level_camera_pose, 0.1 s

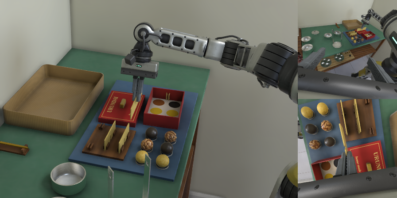R 2 760 1225, -7 95 -30, -98 -1 20, 2. L 380 493 580, -65 41 64, 72 8 69, 110. Base. Camera 878, 3 53 85, 100 -5 0
R500690556493595470402499520002 L595623395435541564572508569110 B500500500

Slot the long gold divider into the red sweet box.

R511690565494595470402500518000
